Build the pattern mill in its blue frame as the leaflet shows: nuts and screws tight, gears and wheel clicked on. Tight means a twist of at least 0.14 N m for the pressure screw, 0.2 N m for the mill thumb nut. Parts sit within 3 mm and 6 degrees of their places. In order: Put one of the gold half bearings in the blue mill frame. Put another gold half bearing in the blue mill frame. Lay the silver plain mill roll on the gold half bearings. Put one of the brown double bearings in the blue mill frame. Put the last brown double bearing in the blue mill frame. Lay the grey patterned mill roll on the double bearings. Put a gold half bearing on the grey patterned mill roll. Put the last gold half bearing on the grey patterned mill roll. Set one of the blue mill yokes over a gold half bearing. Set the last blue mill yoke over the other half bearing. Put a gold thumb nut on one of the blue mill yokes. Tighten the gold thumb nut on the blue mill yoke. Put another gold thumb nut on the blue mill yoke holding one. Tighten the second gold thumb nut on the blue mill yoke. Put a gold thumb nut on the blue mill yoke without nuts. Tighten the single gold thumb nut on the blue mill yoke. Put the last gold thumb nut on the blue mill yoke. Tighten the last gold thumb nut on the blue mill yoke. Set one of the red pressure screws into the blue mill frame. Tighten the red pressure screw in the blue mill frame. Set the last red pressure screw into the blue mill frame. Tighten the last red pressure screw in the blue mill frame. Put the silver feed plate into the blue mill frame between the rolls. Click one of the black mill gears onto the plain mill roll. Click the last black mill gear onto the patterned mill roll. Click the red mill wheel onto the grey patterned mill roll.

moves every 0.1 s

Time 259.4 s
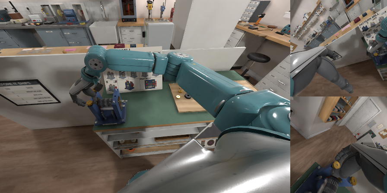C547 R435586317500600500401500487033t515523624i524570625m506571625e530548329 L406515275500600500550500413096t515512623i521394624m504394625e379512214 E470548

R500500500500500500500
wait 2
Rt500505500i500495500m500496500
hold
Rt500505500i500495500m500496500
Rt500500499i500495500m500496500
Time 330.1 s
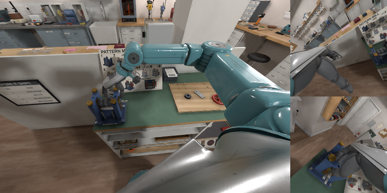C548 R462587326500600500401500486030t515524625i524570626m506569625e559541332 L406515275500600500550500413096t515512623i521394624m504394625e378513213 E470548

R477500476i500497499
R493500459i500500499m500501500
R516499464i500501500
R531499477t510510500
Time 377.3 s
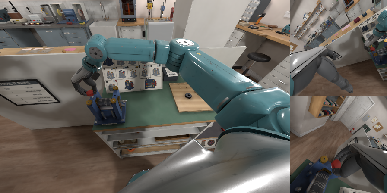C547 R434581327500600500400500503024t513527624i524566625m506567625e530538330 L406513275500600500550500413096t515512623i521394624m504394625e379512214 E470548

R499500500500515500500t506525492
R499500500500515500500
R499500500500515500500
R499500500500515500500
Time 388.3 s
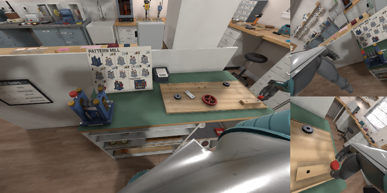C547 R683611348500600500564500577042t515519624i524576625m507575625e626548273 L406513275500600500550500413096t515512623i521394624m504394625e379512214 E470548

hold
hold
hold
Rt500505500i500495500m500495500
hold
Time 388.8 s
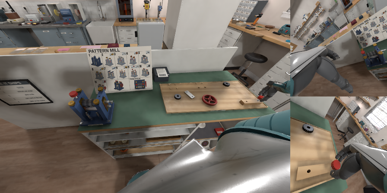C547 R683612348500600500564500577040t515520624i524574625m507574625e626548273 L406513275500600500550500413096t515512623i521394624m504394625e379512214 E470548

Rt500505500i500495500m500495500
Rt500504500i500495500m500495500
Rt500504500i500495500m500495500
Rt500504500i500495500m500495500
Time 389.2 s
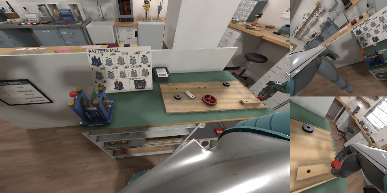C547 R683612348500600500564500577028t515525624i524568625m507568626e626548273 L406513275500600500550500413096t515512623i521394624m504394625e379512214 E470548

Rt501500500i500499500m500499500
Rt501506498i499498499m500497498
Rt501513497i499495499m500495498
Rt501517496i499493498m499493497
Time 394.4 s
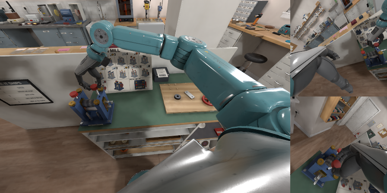C547 R442573329501600500401501487025t515527624i524566625m506566626e536537331 L406514275500600500550500413096t515512623i521394624m504394625e379512214 E470548

hold
R500502500
hold
hold
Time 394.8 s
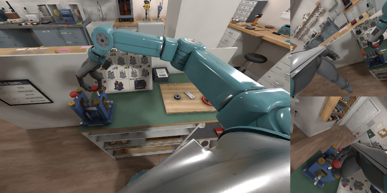C547 R442574329500600500401500488025t515527624i524566625m506566626e536538331 L406514275500600500550500413096t515512623i521394624m504394625e379512214 E470548

hold
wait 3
R499501500
R498502500
R498503500
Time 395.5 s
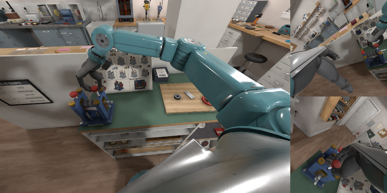C547 R442575329500600500401500488025t515527624i524566625m506566626e536538331 L406514275500600500550500413096t515512623i521394624m504394625e379512214 E470548

R500504500
R500506500
R500506500
R500506500
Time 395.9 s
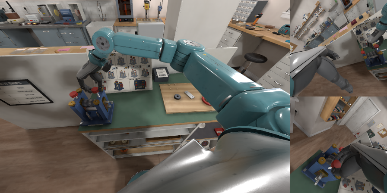C547 R442577329500600500401500488025t515527624i524566625m506566626e536539331 L406514275500600500550500413096t515512623i521394624m504394625e379512214 E470548

R500506500
R500506500
R500506500
R500506500e502501500
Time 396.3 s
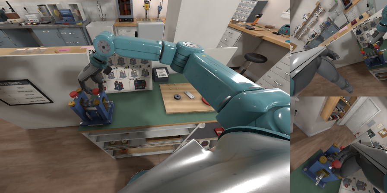C547 R442579329501600500401501488025t515527624i524566625m506566626e536541331 L406514275500600500550500413096t515512623i521394624m504394625e379512214 E470548

R500506500e502499501
hold
R500500500
R499499500
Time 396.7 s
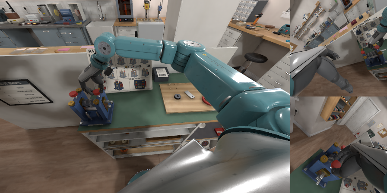C547 R442580328500600500401500488025t515526624i524565625m506565625e537539331 L406513275500600500550500413096t515512623i521394624m504394625e379512214 E470548

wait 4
R499500501t500511498i499496499m500496499
Rt500502500i500499500m500499500
Rt500499500i500501500m500501500
Rt500499500i500502500m500502500
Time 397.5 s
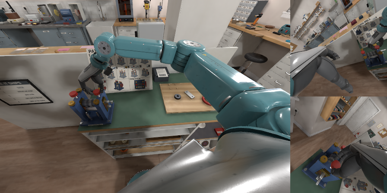C547 R442580329500600500401500488028t515523625i524566625m506566625e536539331 L406513275500600500550500413096t515512623i521394624m504394625e379512214 E470548

Rt500499500i500502500m500502500
Rt500499500i500503500m500503500
Rt500497499i500504500m500504500
Rt500497499
Rt500498500i500502500m500503500
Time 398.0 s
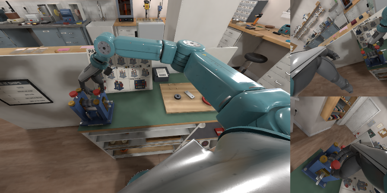C547 R442580329500600500401500488035t515520624i524570625m506570625e536539331 L406513275500600500550500413096t515512623i521394624m504394625e379512214 E470548

Rt500501500i500502500
R498500496
R491500484
R493500477i499500500
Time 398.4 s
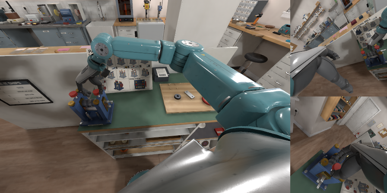C548 R440580325501600500401501488039t515518624i524572625m506572625e535539331 L406513275500600500550500413096t515512623i521394624m504394625e379512214 E470548

R512500480
R527500495
R518500516
R500500532
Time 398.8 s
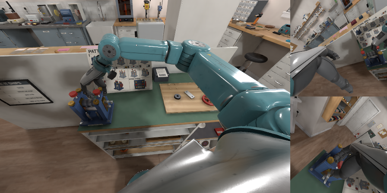C547 R445579325500600500401500487039t515521624i524572625m507577627e541540332 L406513275500600500550500413096t515512623i521394624m504394625e379512214 E470548

R495501542500501500500
R496502539500501500500m499492498
R484502518m500497499
R472500489
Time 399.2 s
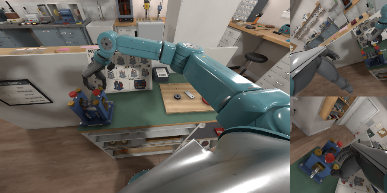C548 R440580335500600499401500488036t515521624i524572625m506572625e535541331 L406513275500600500550500413096t515512623i521394624m504394625e379512213 E470548

R480500463m500501500e486494496
R502500455
R525500464t508504500
R531500483t513511500
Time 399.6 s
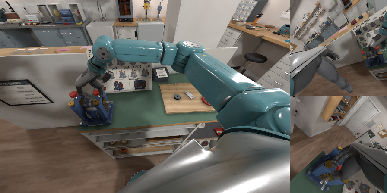C547 R443580322500600501401500488038t514520624i524572625m506572625e536540332 L406514275500600500550500413096t515512623i521394624m504394625e379512214 E470548

R516500514t504504500
R499501533t500501500
R496501542
R497502538m499494499
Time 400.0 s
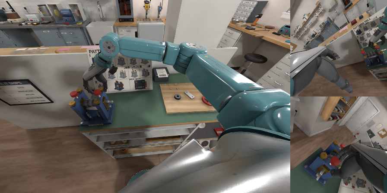C547 R445580334500600500401500487039t516522624i524577626m506574625e540541332 L406514275500600500550500413096t515512623i521394624m504394625e379512214 E470548

R484501517
R472500489e473495494
R480500464e487493497
R502500456
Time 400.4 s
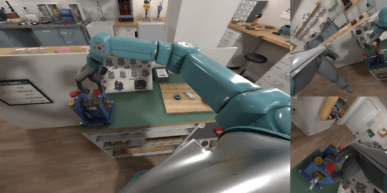C548 R438581329500600501401500488043t504514623i524572625m506572625e533540330 L406514275500600500550500413096t515512623i521394624m504394625e379512213 E470548

R525500463
R531499483t513511501
R517500513t504504500
R500501533t500501500
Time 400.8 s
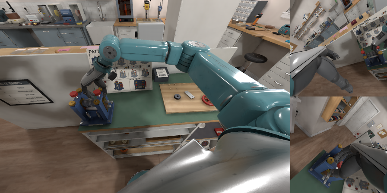C547 R445580325499600500401499487037t517522624i524572625m507576626e541540332 L406514275500600500550500413096t515512623i521394624m504394625e379512214 E470548

R496501543
R496502538
R484501517e480497496
R473500489e474495494
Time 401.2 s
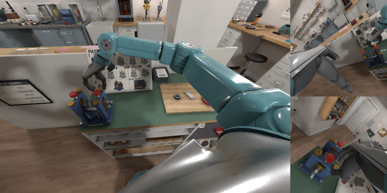C548 R440581335500600499401500488036t515522624i524572625m506572625e535541331 L406514275500600500550500413096t515512623i521394624m504394625e379512213 E470548

R481499464e487495497
R502500455e508496502
R525500464
R531499483t513511500
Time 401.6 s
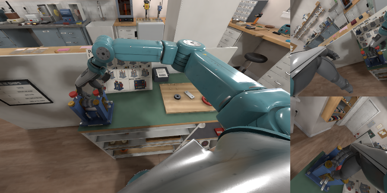C547 R443580322500600501401500488038t514520624i524572625m506572625e536539331 L406514275500600500550500413096t515512623i521394624m504394625e379512214 E470548

R517500513t504504500
R500501533t500501500
R496502543
R496502538
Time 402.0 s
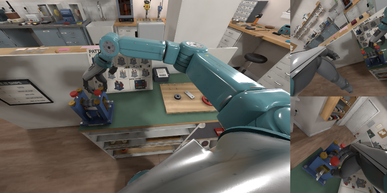C547 R445580334500600500401500487038t515522624i524577626m506573625e540541332 L406514275500600500550500413096t515512623i521394624m504394625e380512214 E470548

R484501517
R473500489e474495494
R481500464
R502500455
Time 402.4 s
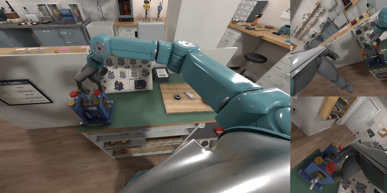C548 R438581328500600501401501488043t504514624i524572625m506572625e533539330 L406514275500600500550500413096t515512623i521394624m504394625e379512213 E470548

R525500463
R531499483t513511500
R517500514t504504500
R500501534t501501500
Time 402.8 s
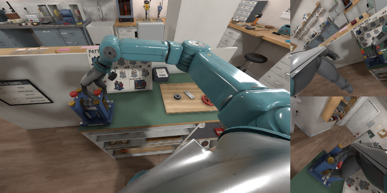C547 R445580325499600500401499487038t516522624i524572625m507576626e541540332 L406514275500600500550500413096t515512623i521394624m504394625e379512214 E470548

R497501542t499500500
R497502538
R484501517e479496496
R473500489i500496500
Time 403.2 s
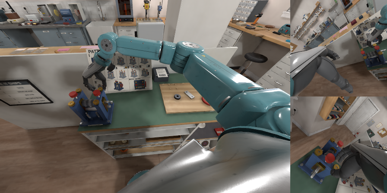C548 R440581335500600499401500488036t515522624i524572625m506572625e535541331 L406514275500600500550500413096t515512623i521394624m504394625e379512213 E470548

R481499464i500499500
R502500455
R524500464i500501500
R530499484t512511500
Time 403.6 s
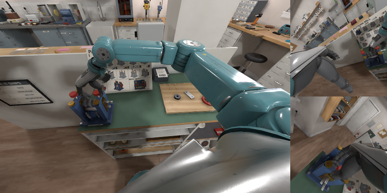C547 R443581322500600501401500488038t514520624i524572625m506572625e536539331 L406514275500600500550500413096t515512623i521394624m504394625e379512214 E470548

R517500514t504504500
R501501533t500501500
R497501542e494500499
R496502538e493500498
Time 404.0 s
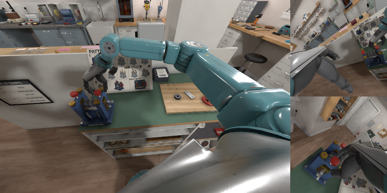C547 R445581334500600500401500487039t515522624i525578626m506573625e540540332 L406514275500600500550500413096t515512623i521394624m504394625e379512214 E470548

R483501517i499494499e479498496
R473500489
R481499464i500499500
R502499456
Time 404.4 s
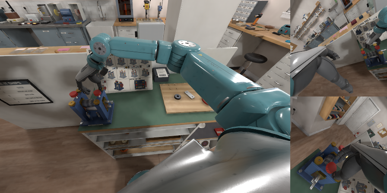C548 R438581328500600501401500488043t504514624i524572625m506572625e533539330 L406514275500600500550500413096t515512623i521394624m504394625e380512213 E470548

R525500463
R531499483t513511500
R516500514t504504500
R500501533t500501500e500500500
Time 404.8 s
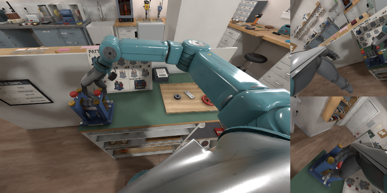C547 R445581325499600500401499487037t516522624i524572625m507576626e541539332 L406514275500600500550500413096t515512623i521394624m504394625e379512214 E470548

R497501542
R497501538
R484501518
R475500493i499496499
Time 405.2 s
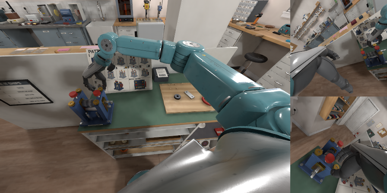C548 R440581335500600499401500488036t515522624i524572625m506572625e536540331 L406514275500600500550500413096t515512623i521394624m504394625e379512213 E470548

R489500478i500499500
R508500478
R512500486i500501500
Rt504501500
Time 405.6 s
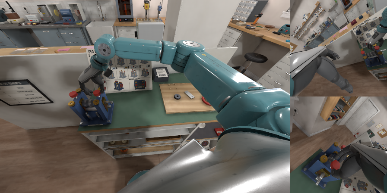C547 R441581328499600500401500488036t514521624i524572625m506572625e536540331 L406514275500600500550500413096t515512623i521394624m504394625e379512214 E470548

R500500499
hold
Rt500501500
hold
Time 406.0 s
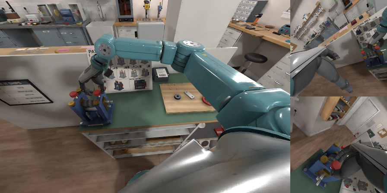C547 R441581328500600500401500488037t516521624i524572625m506572625e536540331 L406514275500600500550500413096t515512623i521394624m504394625e379512214 E470548

Rm500499500
Rt500504500i500496500m500495500
hold
Rt500499500i500496500m500495500
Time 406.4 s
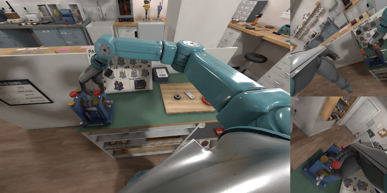C547 R442581329500600500401500488031t516523624i524569625m506568625e537540331 L406514275500600500550500413096t515512623i521394624m504394625e379512214 E470548

Ri500496500m500495500
Ri500496500m500495500
Ri500496500m500495500
Ri500496500m500501500
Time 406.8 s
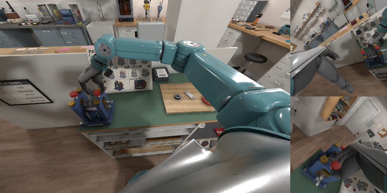C547 R441581328500600500401500488029t515520624i524564625m506564626e537540331 L406514275500600500550500413096t515512623i521394624m504394625e379512214 E470548

Ri500496500
Rt500502500i500499500m500498499
Rt500512498i499496499m500493498
Rt501519496i499493497m500490496
Ri499492497
Rt501517496i499491497m499490496
Rm499490497
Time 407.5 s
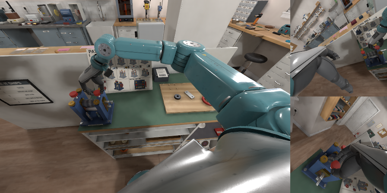C547 R441581329500600500401500488025t515523624i524563625m506563625e537540331 L406514275500600500550500413096t515512623i521394624m504394625e379512214 E470548

hold
hold
R500500500500506500500e502494500
R500500500500512500500
R500500500500514500500
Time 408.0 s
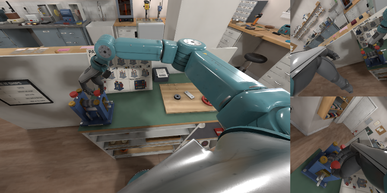C547 R441581329500600500400500496025t514523624i524562625m506563626e537538331 L406514275500600500550500413096t515512623i521394624m504394625e379512214 E470548

R500500500500514500500
R500500500500515500500t504519496m500489496
R500500500500515500500t505521494i498491497m500488495
R500500500500515500500t506524493i498490497m499487494
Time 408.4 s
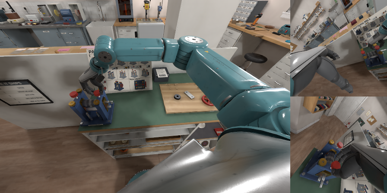C547 R441581329500600500401500517024t513523624i524562625m507563626e538536332 L406514275500600500550500413096t515512623i521394624m504394625e379512214 E470548

R500500499500514500500t506525493m499486494
R500500499500514500500
R500500500500514500500t507525493
R500500500500511500500
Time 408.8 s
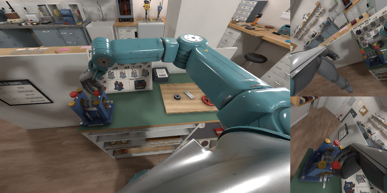C547 R441581329500600500407500536024t511524624i525561625m507563626e537535331 L406514275500600500550500413096t515512623i521394624m504394625e379512214 E470548

R500500500500508500500t509525493e496494499
R500500500500506500500
R500500499500505500500t511525493
R500500499500505500500
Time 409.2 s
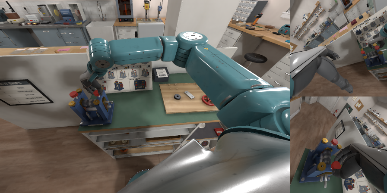C547 R441581329500600500410499544024t511524624i525561625m507563626e536534331 L406514275500600500550500413096t515512623i521394624m504394625e379512214 E470548

R500500500500500500500
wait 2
Rt511525492m499485493
hold
Rt511524493
